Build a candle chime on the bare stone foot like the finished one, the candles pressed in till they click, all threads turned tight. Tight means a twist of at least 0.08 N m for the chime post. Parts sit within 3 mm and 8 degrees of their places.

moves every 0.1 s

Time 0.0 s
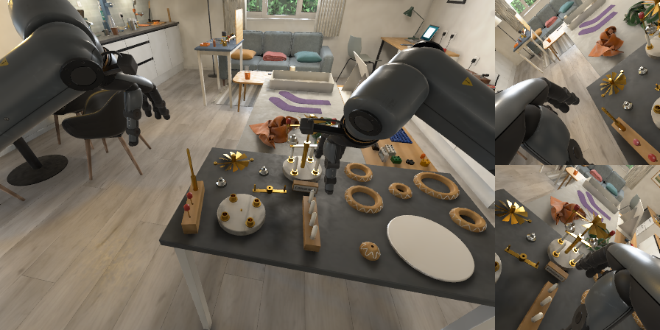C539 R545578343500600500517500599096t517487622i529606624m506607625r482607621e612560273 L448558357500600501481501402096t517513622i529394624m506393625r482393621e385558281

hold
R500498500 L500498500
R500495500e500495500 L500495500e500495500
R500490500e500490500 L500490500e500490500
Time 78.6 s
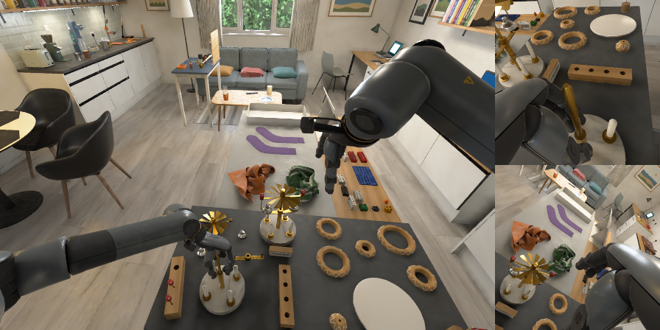C539 R545578343500600500517500599096t517487622i529606623m506607625r482607621e613560273 L482668332505589454414481454024t517474623i525433625m506433624r487460566e398590286

L501500500
hold
Lt500498500i500502500m500502500
Lt500496500i500504500m500505500
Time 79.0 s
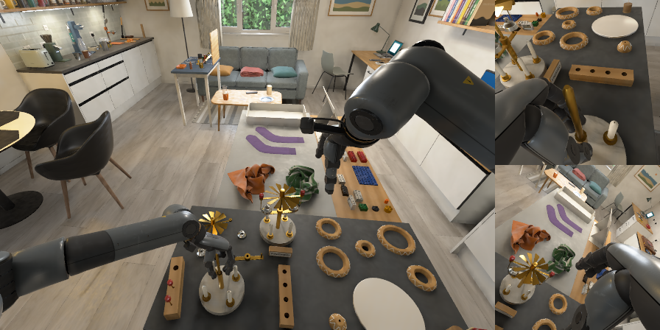C539 R545578342500600500517500599096t517487622i529606623m506607625r482607621e612560273 L481668332505589454413481454023t517473623i525433625m506434624r487460566e397589286

Li500504500
Lt500496500i500505500m500505500
Lt500497500i500505500m500505500
Lt500501500i500505500m500505500
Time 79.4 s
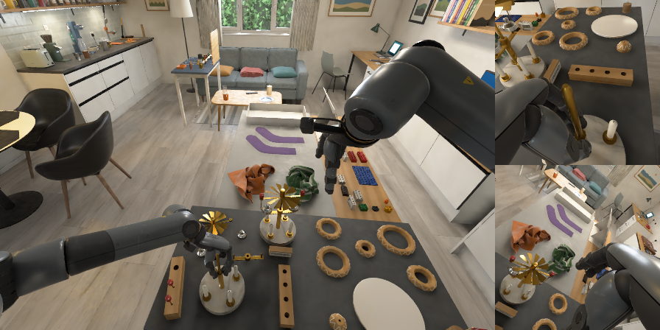C539 R545578342500600500517500599096t517487622i529606623m506607625r482607621e612560273 L481668332505589454413481454013t517470623i525439625m506440625r487460566e398589286

Li500505500m500505500
Li500505500m500505500
Li500505500m500500499
Li500502500m500501499
Lt501486497i500506498m500507497r500500499
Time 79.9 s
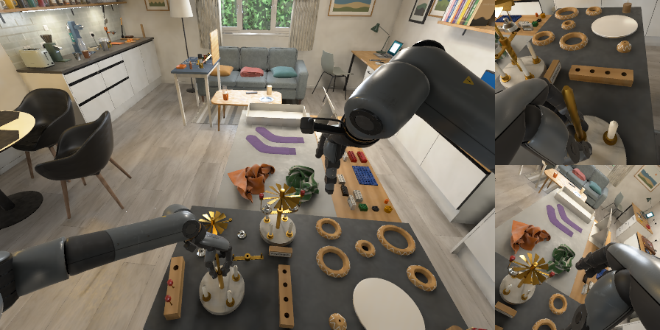C539 R545578342500600500517500599096t517487622i529606623m506607625r482607621e612560273 L481668332505589454413481454012t517472623i524444625m506442624r487460566e398589286

Lt503476492i499511495m500512495r500500497
L500501499500503501500t503473490i499513494m500514493
L501501499500521501500t503475491i499511495r500500497
L502501499500540501500t504473489i499512494m500515492r500500497
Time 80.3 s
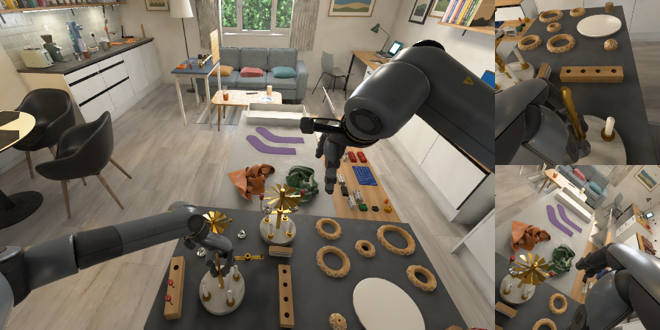C539 R545578343500600500517500599096t517487622i529606623m506607625r482607621e612560273 L482668332495589455406481473009t516469623i524445624m506442625r487460563e400590289

L503501498499549500500t505470487i499514493m500517491
L503501498499551500500t505467485i499516493m500519490r500500497
L502501497500551501500i499515493r500500497
L502501497500550501500
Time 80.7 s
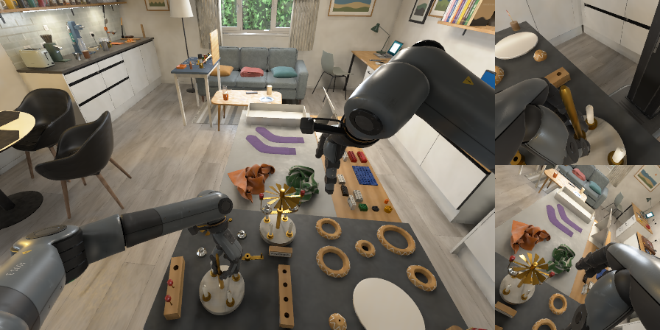C539 R545578342500600500517500599096t517487622i529606623m506607625r482607621e612560273 L482668331466590472413481545008t515469623i524445624m506442625r487460559e417592300

L501501497500550501500t506467485r500499498e537496520
L501501497500551501500
L500501497501551501500
L499501497501551501500r500499499
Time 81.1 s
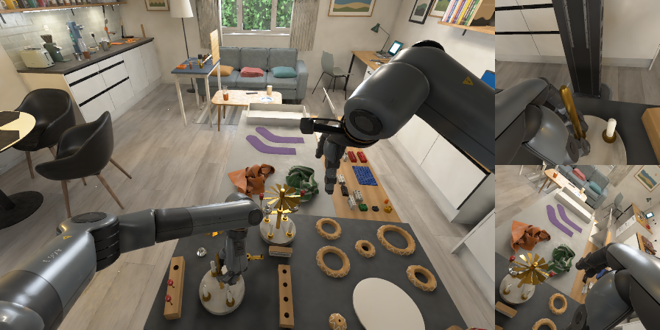C539 R545578343500600500517500599096t517487622i529606623m506607625r482607621e612560273 L482669330456590504468481593008t516468623i524445624m506442625r487459558e430590307

L499501497501551501500
L498501497501550501500e508492507
L498501498501550500500
L497501499501551500500
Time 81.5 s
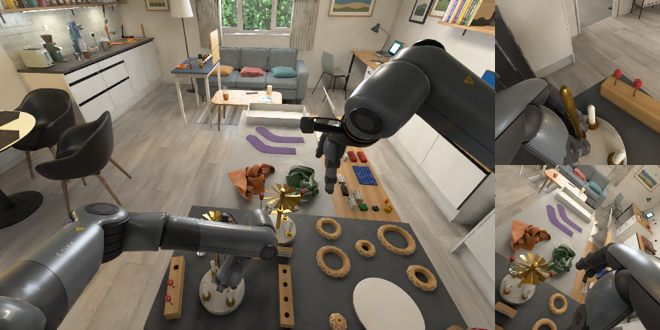C539 R545578343500600500517500599096t517487622i529606623m506607625r482607621e612560273 L481668330471589534541480589008t516468623i524445624m506442625r487458557e433587310

L497501499501551500500
L497501500501550500500
L497501501501550499500
L497501501501551499500
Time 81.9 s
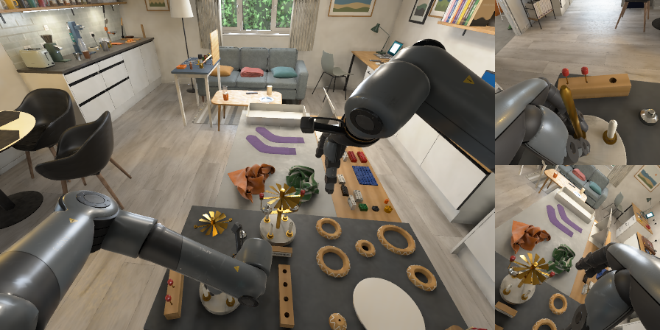C539 R545578343500600500517500599096t517487622i529606623m506607625r482607621e612560273 L481668330502589545591479536008t516468623i524445624m506442625r487458557e429581311

L497501502501551499500
L498501503500551499500
L498501503500550499500
L499501503500547499500
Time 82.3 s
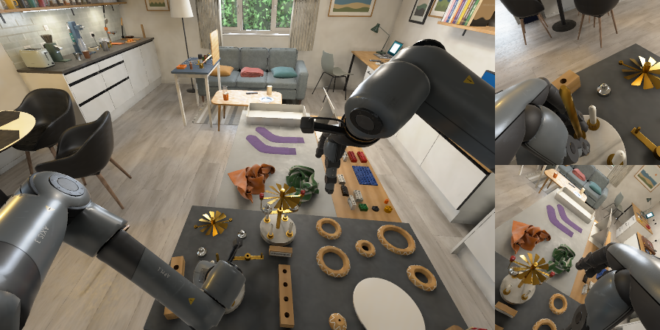C539 R545578343500600500517500599096t517487622i529606623m506607625r482607621e612560273 L481668331533589532591480464008t515468623i524445624m506442625r487458557e419571311

L500501502500529499500
L501501500500511499500
hold
hold
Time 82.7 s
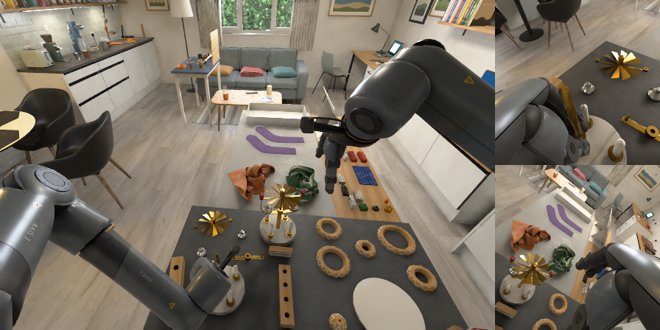C539 R545578342500600500517500599096t517487622i529606623m506607625r482607621e612560273 L481668331538589526583480448008t515468623i524445624m506442625r487458557e415566310

Lt505475491i499512495m500515492r500499499
L501501500500500498500t502491498i500504499m500505498r500500499
L501501500500501498500t500501500i500499500m500499500r500501500
L501501500500497499500t500501500i500499500r500501501
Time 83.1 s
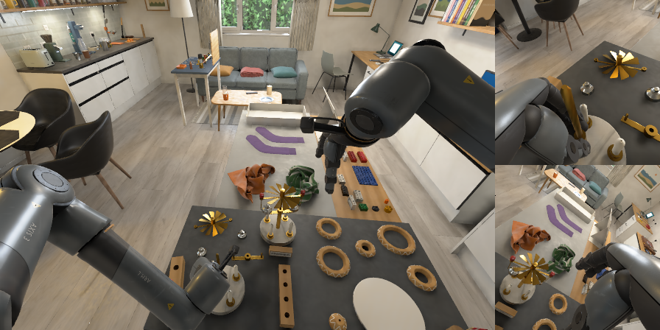C539 R545578343500600500517500599096t517487622i529606623m506607625r482607621e612560273 L481668331539589526582479447011t516470623i524443625m506441625r487458557e415566310

L502501499499478499500t500502500i500499500m500498500r500500501
L503501498499459499500t500502500i500498500m500497500
L504500497500450500500t500505500i501492500m500492500r500500501
L504500497500449500500t501505500i501490500m500491500r500501505
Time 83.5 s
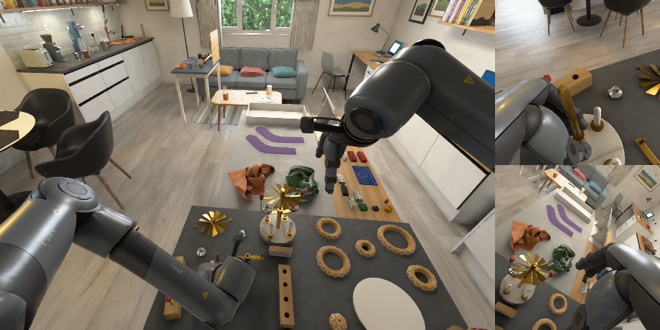C539 R545578342500600500517500599096t517487622i529606623m506607625r482607621e612560273 L481669330519589542598478501019t515473623i525439624m506436625r487458558e422574311

L504500498500450500500t501502500i501492500m500494500r500502506
L504500499499450500500m500498500r500501506
L504499499499450500500r500500505
L503500500500451500500r500500503
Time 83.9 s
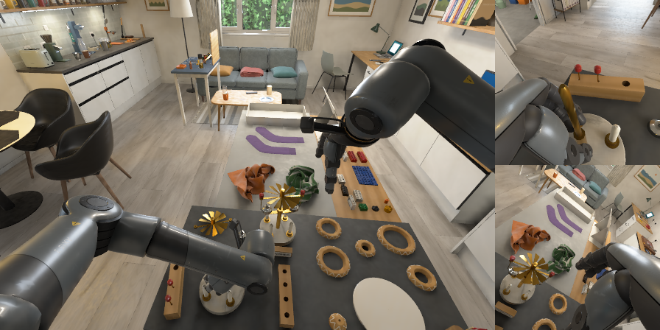C539 R545578342500600500517500599096t517487622i529606623m506607625r482607621e612560273 L481669330486589543570478568025t516474623i525433624m506432625r487460565e430583310

L503500501500452500500r500500502
L503500502500452500500e507509497
L503500503500452500500
L502500503500451500500
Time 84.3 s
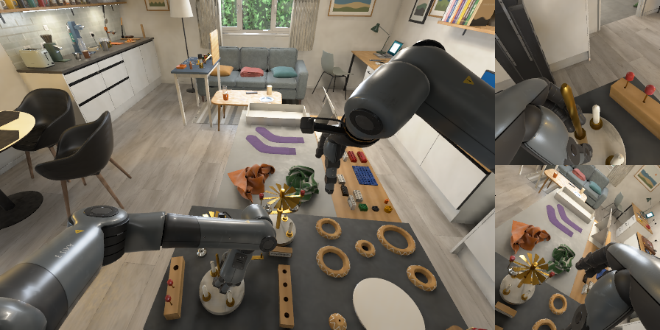C539 R545578342500600500517500599096t517487622i529606623m506607625r482607621e612560273 L482669330461589522507479598025t516474623i525433624m506432625r487460566e433588309

L501500503500451500500
L500500504500452500500
L499500504500452500500e481501493
L499500504501451500500
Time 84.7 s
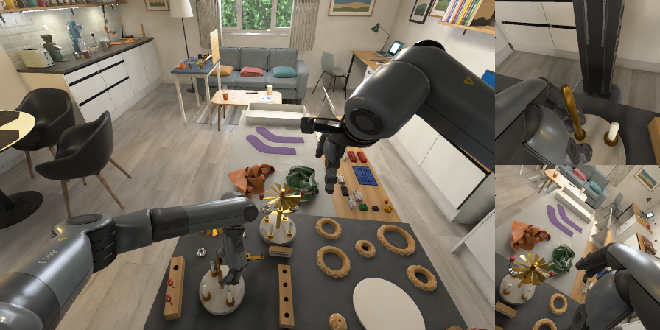C539 R545578342500600500517500599096t517487622i529606623m506607625r482607621e612560273 L482669331456589489439480576025t516474623i525433624m506432625r487460566e428591306

L498500504501452500500
L497500503500452499500
L497500502501451499500
L497500502501452500500
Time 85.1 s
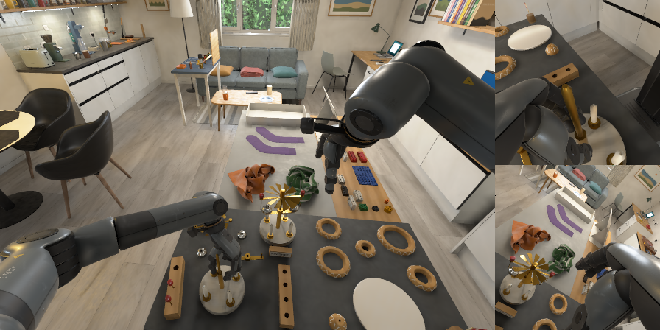C539 R545578342500600500517500599096t517487622i529606623m506607625r482607621e612560273 L482669332475589462403480516025t516474623i525433624m506432625r487460566e414592298

L496500501500451500500e461495473
L496500500500455500500
L498500499501472499500
hold
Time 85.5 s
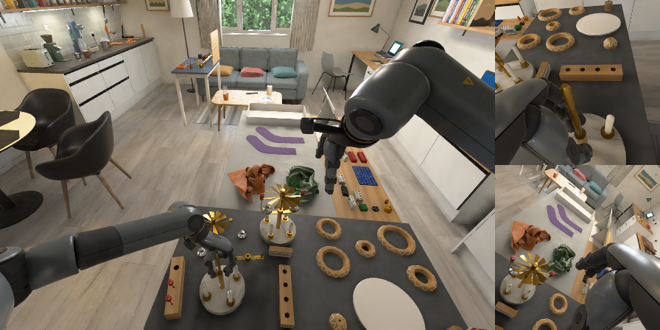C539 R545578343500600500517500599096t517487622i529606623m506607625r482607621e612560273 L481668332498589455409480465025t516474623i525433624m506432625r487460566e401590289

L501500500500499500500
hold
Lt501498500i500502500m500503499
Lt501496500i500504500m500506499
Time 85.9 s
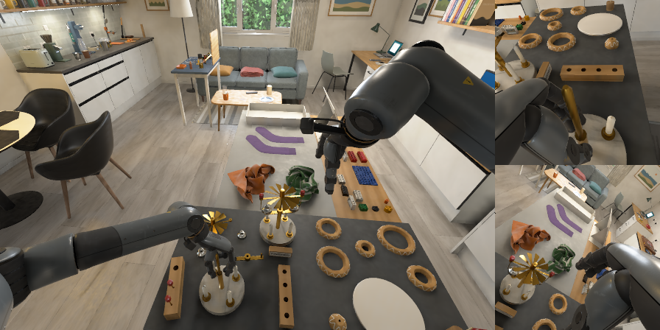C539 R545578342500600500517500599096t517487622i529606623m506607625r482607621e612560273 L481668332498589455409480465023t517473623i525434625m506433624r487460566e400590288

Li500504500m500505500
Lt500497500i500505500m500504500
Lt500497500i500505500m500504500
Li500505500m500505500
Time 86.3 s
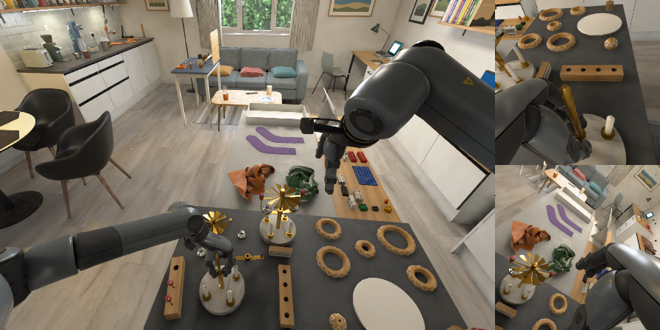C539 R545578342500600500517500599096t517487622i529606623m506607625r482607621e612560273 L481668332498589455408480465014t517470623i525439625m506439624r487460566e400590288

Lt500497500i500505500
Lt500502500i500505500m500505500
Lt499500500i500502500m500501500
Lt501487496i500506497m500506497r500500499
Lt503473490i499511495m500511494r500500497
Lt505464484i499516493m500516491
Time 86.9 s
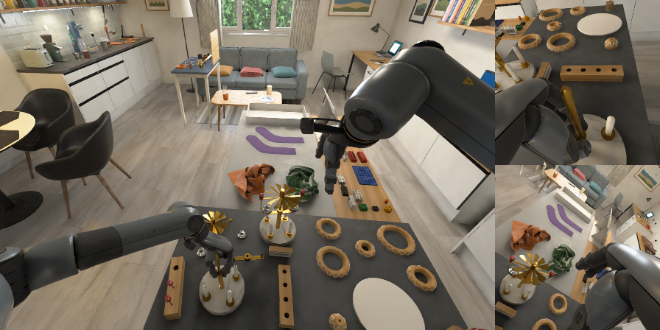C539 R545578342500600500517500599096t517487622i529606623m506607625r482607621e612560273 L481668332498589455408480465010t517469623i524443624m506442625r487460565e400590288

L500500499500503500500t505466485m500517491r500500497
L501500499500520500500m500518490r500500497
L503500499500539501500i499516493
L504501499499548501500m500519490r500500497
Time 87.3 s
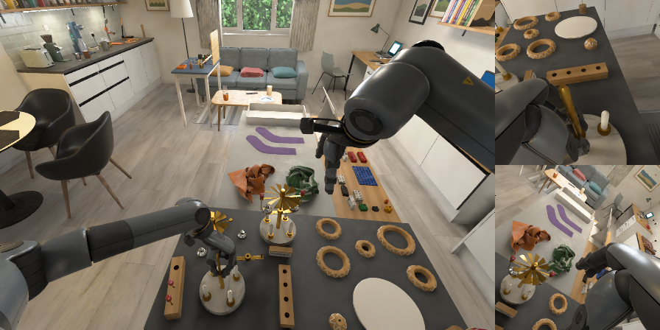C539 R545578343500600500517500599096t517487622i529606623m506607625r482607621e612560273 L482668332485590459402481493008t516467623i524443624m506441625r487460562e407591294

L503501498499549501500
L503500497500549501500r500500497
L502500497500549501500
L501500497500549501500e533495518
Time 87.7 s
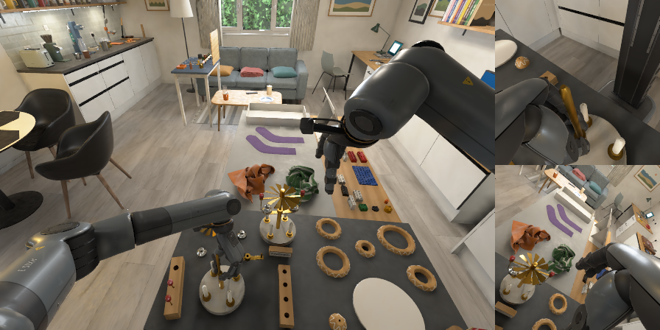C539 R545578342500600500517500599096t517487622i529606623m506607625r482607621e612560273 L482669331461590479423480561008t516467623i524444624m506441625r487460559e423592303

L501500497501549501500r500499499
L500500497501549500500
L500500497500549500500
L499501497501549501500t507468485r500499499
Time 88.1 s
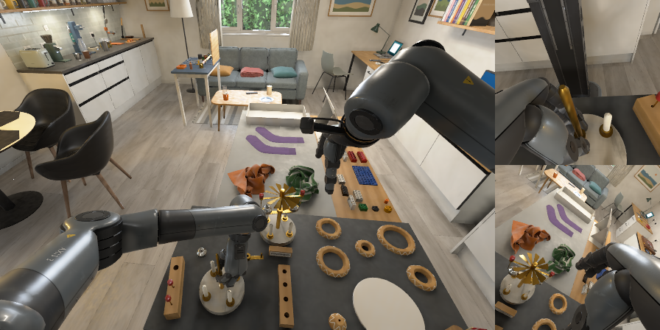C539 R545578343500600500517500599096t517487622i529606623m506607625r482607621e612560273 L482669331458590511484480597008t516467623i524444624m506441625r487459558e432590308

L499501497501549500500e506491506
L498500498501548500500
L498500498501549500500
L497500499501549500500
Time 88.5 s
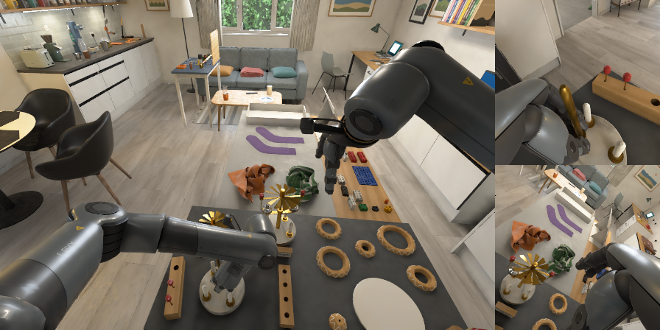C539 R545578343500600500517500599096t517487622i529606623m506607625r482607621e612560273 L481669330477590538553479582008t516467623i524443624m506441625r487458557e432586310

L497500500501548500500
L497500500501549499500
L497500501501549499500
L497500502501549499500
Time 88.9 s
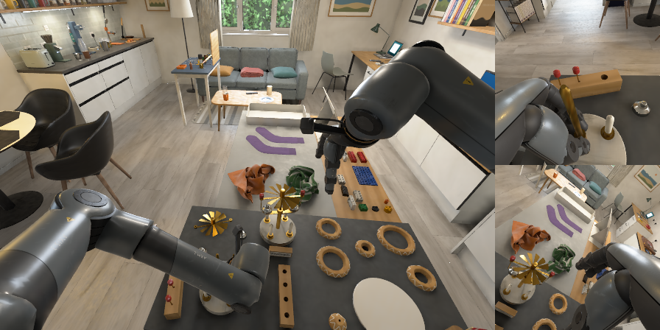C539 R545578343500600500517500599096t517487622i529606623m506607625r482607621e612560273 L481669330508589544595479525008t516467623i524443624m506441625r487458557e426579311

L498500502500549499500
L498500503500549499500
L499500503500545499500
L500500501500528499500
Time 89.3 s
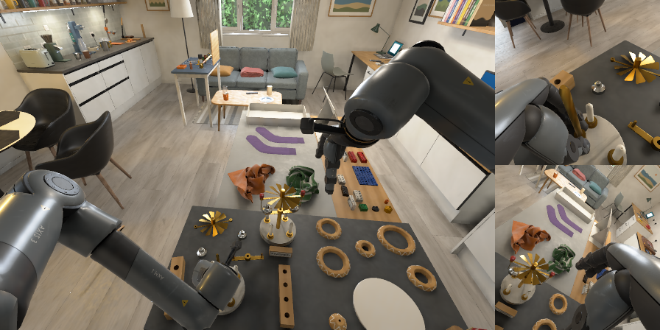C539 R545578343500600500517500599096t517487622i529606623m506607625r482607621e612560273 L481669331536589528587479456008t516467623i524444624m506441625r487458557e417568310

hold
L501500500
hold
Lt505475490i499512495m500515492r500499500
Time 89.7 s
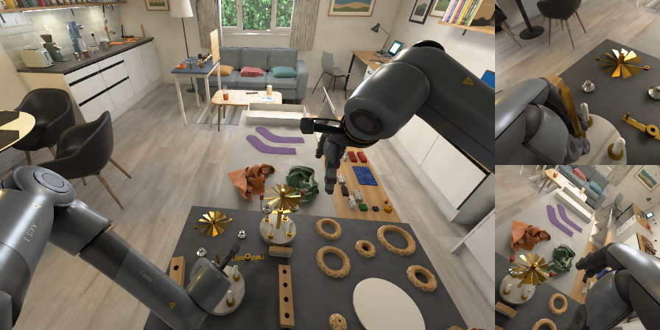C539 R545578342500600500517500599096t517487622i529606623m506607625r482607621e612560273 L481669330538589525583479448008t516467623i524443624m506441625r487458557e415567309

L501500500500500499500t502491498i500504499m500505498r500499500
L501500500500501499500t500501500i500499500m500499500r500501500
Lt500501500i500499500r500501500
L501500500500497499500t500502500i500499500m500498500
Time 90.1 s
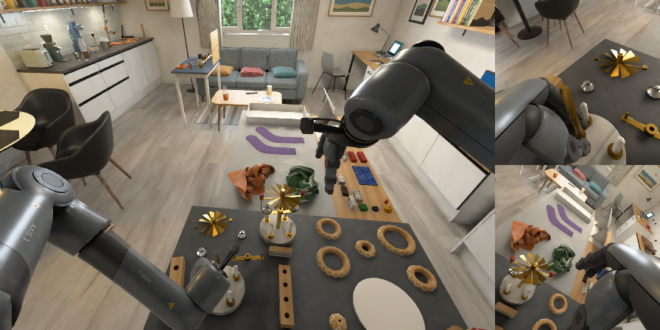C539 R545578342500600500517500599096t517487622i529606623m506607625r482607621e612560273 L481669330539589524582478447012t516469623i525441625m506440625r487458557e415567309

L502501499500478500500t500502500i500498500m500497500
L503501498500458500500t500506500i501493500m500493500r500500502
L503500497500449500500i501492500m500493500r500501505
L503500498501449501500t501503500m500496500r500501505
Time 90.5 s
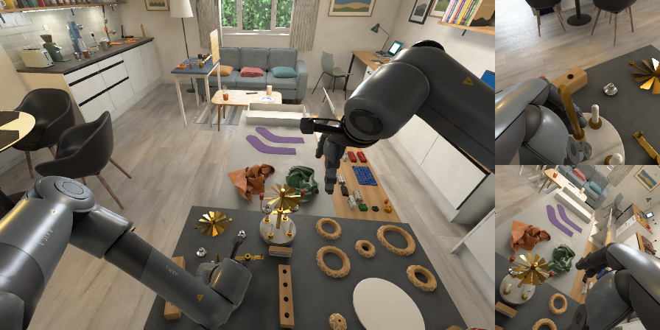C539 R545578342500600500517500599096t517487622i529606623m506607625r482607621e612560273 L481669330523589540597477494022t516473623i525436625m506434625r487459559e422575311

L504500498500449501500r500501506
L504500499500449500500r500501505
L503500500500449500500
L503500500500450500500r500500503
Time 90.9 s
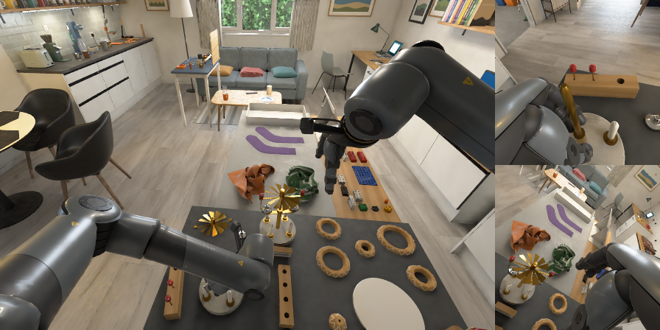C539 R545578342500600500517500599096t517487622i529606623m506607625r482607621e612560273 L481669330489589545574478563025t517474623i525433625m506432625r487460565e430584310

L503500501500450500500
L503500502499450500500
L503500503499450500500e503507497
L502500504500450500500
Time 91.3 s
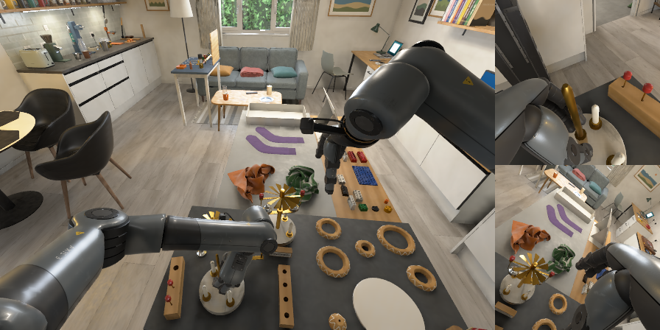C539 R545578342500600500517500599096t517487622i529606623m506607625r482607621e612560273 L482669330461589523510479597025t517474623i525433625m506432625r487460567e433589308

L501500504500451500500
L500500504500451500500
L499500504500450500500
L498500504501451500500e472502489
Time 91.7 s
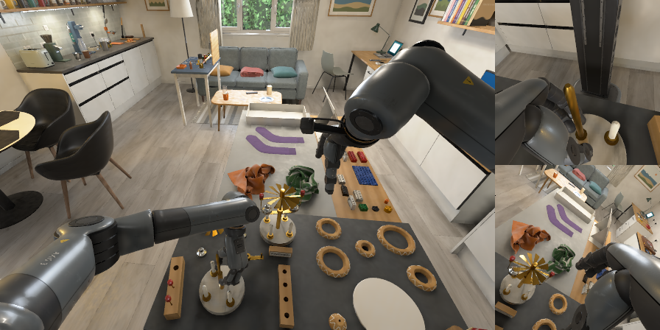C539 R545578342500600500517500599096t517487622i529606623m506607625r482607621e612560273 L482669331456589489441480578025t517474623i525433625m506433625r487460567e428592305

L497500503501451500500e466500486
L497500503501450500500
L496500503500450500500
L496500502500454500500
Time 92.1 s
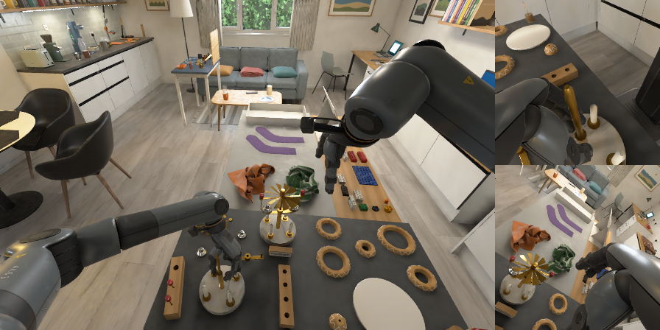C539 R545578342500600500517500599096t517487622i529606623m506607625r482607621e612560273 L482669332475589462404480517025t517474623i525433625m506433625r487460567e413592297

L498500500501471499500
L499500499
L501500500500499500500
hold
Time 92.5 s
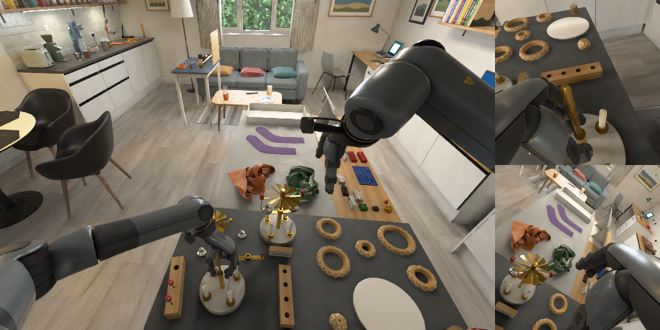C539 R545578343500600500517500599096t517487622i529606623m506607625r482607621e612560273 L482668332486589457402480491025t517474623i525433625m506433625r487460567e407592293

hold
L499500499t500498501i500503500m500504500
Lt500496501i499505500m500506500
Li499505500
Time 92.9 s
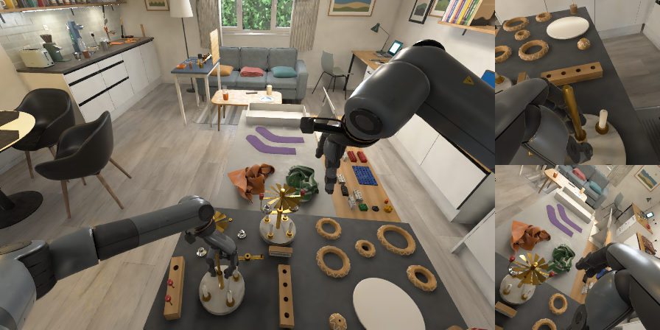C539 R545578342500600500517500599096t517487622i529606623m506607625r482607621e612560273 L482668332486589456402480491021t517473624i525435625m506436625r487460567e407592293

Lt500494500i499506500m500506500
Lt500494500i499506500m500506500
Lt500494500i499506500m500506500
Lt500499499i499506499m500501499
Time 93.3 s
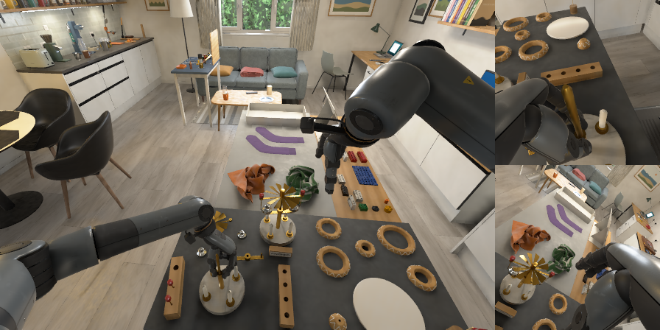C539 R545578342500600500517500599096t517487622i529606623m506607625r482607621e612560273 L482668332486589457402480491011t517469625i525441625m506441626r487460567e406592293

Lt500491498i500504499m500505498
Lt502477492i499509496m500511494r500500497
Lt503470488i499512494m500514493
L500500500500503500500i499512495r500500497
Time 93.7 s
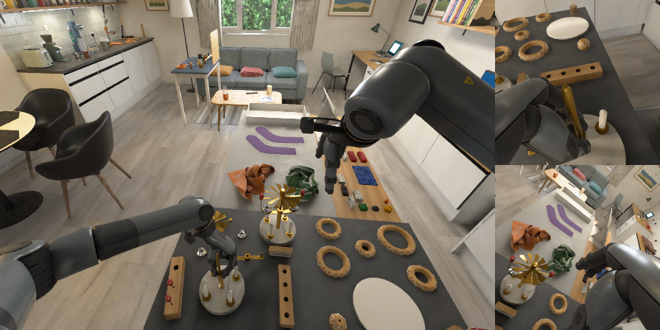C539 R545578342500600500517500599096t517487622i529606623m506607625r482607621e612560273 L482668332486589457402480492009t516467624i524443624m506441625r487460564e407592293

L501500499500520500500t504472489m500515493r500500497
L503500498500539500500r500500497
L504501498500548501500r500500497
L503500497500550501500e538496524
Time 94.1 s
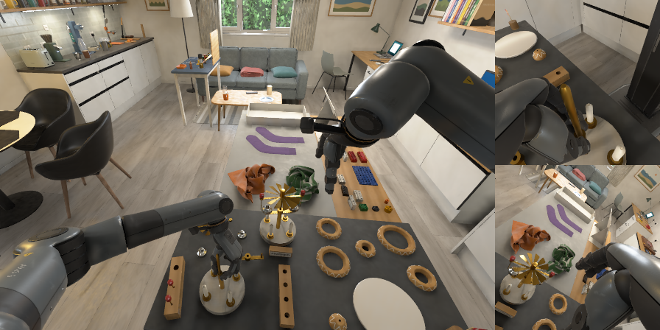C539 R545578342500600500517500599096t517487622i529606623m506607625r482607621e612560273 L482669331465589472413481546008t516467624i524443624m506441625r487460561e417593300

L502500497500550501500t505469487i499514495m500517492r500500497
L501500496500550501500t506466485i499515494m500519491
L501500496500550501500t506463482i499517492m500521489r500499497
L500500496501549500500
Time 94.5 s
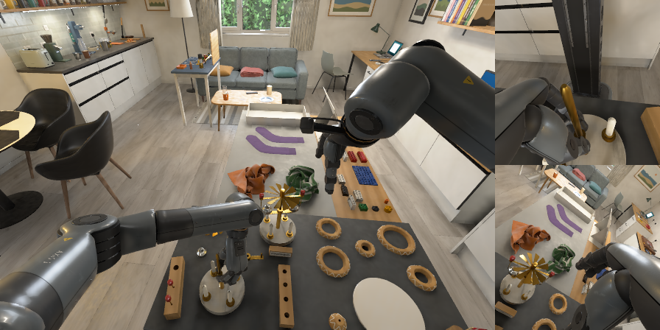C539 R545578342500600500517500599096t517487622i529606623m506607625r482607621e612560273 L482669330455589503468480592008t516467624i524444624m506441625r487459558e430591306

L499500497501549500500e512493507
L499500497501550501500i499516493r500499499
L498500498501549501500
L498500498501549500500
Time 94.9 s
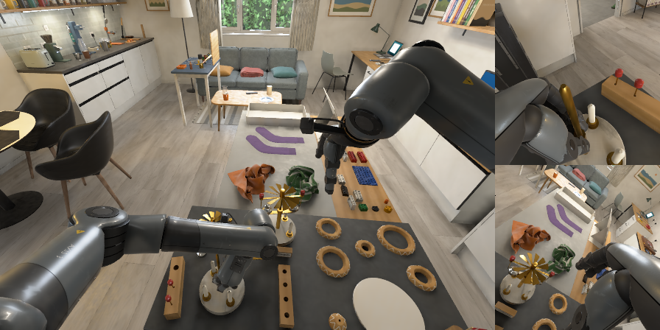C539 R545578343500600500517500599096t517487622i529606623m506607625r482607621e612560273 L481669330470589533538480590008t515467624i524444624m506440626r487458557e433589309

L497500499501549500500
L497500499501548500500
L498500500501541500500
L498500500501533499500t508464483r500499500
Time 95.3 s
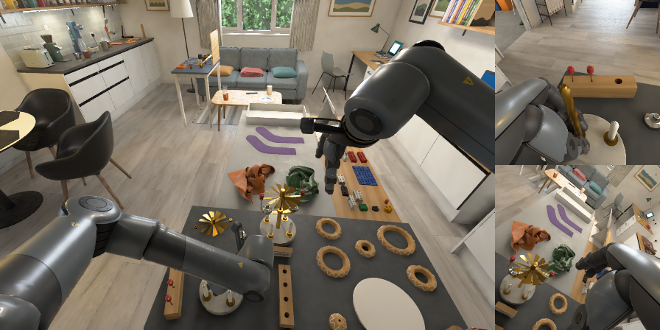C539 R545578343500600500517500599096t517487622i529606623m506607625r482607621e612560273 L481669330497589545585479548008t516467624i524443624m506440626r487458557e430584310

L498500501501529499500t507467484i499516493m500520489
L498500501501529500500t506472488i499513495m500517491r500499499
L499500502501529500500t505471488
L499500503501528499500t504468486i499514494m500518491
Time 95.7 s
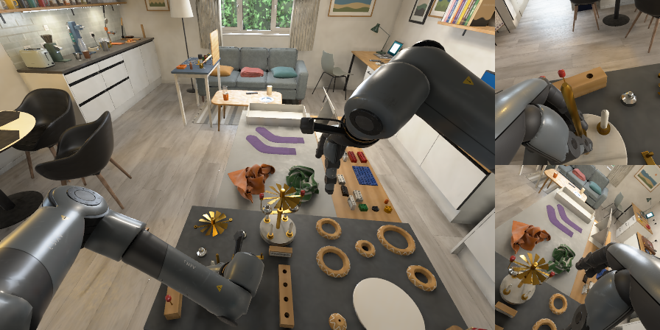C539 R545578343500600500517500599096t517487622i529606623m506607625r482607621e612560273 L481669330516589542598479507008t519467624i524443625m506441625r486457556e425578311

L499499503501529499500t503464483i499517493m500519490
L499499503501527499500t503463482i499517492
L500499503501517499500r500500501
Lt500462482
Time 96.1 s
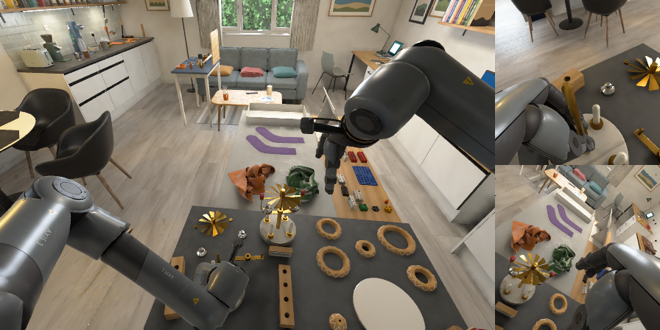C539 R545578342500600500517500599096t517487622i529606623m506607625r482607621e612560273 L481669330528589535595480477008t522468624i524443624m506443624r486457556e420573310

hold
L502498502501500498500t498462482i499517493m500517491
hold
hold
